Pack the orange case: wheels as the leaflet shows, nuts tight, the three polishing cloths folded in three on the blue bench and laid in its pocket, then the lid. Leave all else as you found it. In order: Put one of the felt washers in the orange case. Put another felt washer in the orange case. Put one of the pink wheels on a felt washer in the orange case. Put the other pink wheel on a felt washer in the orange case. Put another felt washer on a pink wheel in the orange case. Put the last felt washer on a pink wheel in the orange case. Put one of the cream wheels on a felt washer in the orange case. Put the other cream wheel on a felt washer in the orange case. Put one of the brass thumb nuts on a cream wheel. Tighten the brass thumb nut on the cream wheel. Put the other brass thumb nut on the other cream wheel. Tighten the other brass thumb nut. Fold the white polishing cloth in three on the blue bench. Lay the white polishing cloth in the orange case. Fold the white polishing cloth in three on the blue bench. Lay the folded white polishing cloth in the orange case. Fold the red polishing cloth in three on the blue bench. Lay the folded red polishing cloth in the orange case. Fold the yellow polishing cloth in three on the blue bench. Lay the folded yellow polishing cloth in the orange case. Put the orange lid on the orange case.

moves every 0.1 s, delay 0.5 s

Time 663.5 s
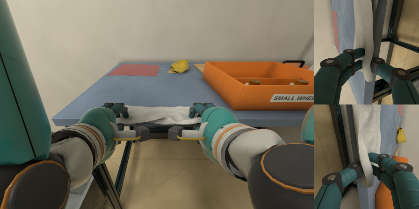C532 R526550307500547588500412547000t500494646i512509648m488508647e586487283 L476550308500547588500588453000t500506646i512490648m488490648e448461289 E500532

R500476508491500501500e511470499 L500475508491500501500
R500476510491500501500 L500476510491500501500
R500478511490500500500 L499478511491500500500
R500479512490500500500 L499478513491500500500
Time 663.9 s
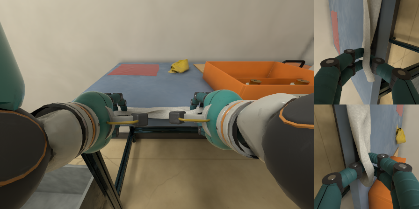C532 R526543308500552586500414552000t500495646i512508647m488507647e587480283 L476543308501552585500585448000t500506646i512491648m488491648e446453288 E500532

R500480512490500500500 L499479513490500500500e480472483
R501480512490500500500 L500480513489500500500e478478484
R501479512490500500500 L499480512490500501500e483480485
R500480512490500500500 L499480513490500501500
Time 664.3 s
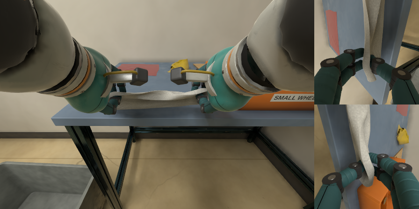C532 R526531313500564577500423564000t500495646i512508647m488507647e593464282 L476531312500564577500577436000t500506646i512491648m488491648e436432282 E500532

R500479513490500500500 L499479514490500500500e489484486
R500478514491500500500 L499479514491500500500e487490489
R500480514492500500500 L499480514492500500500e491493492
R500484513493500500500 L499484513493500500500e496495495
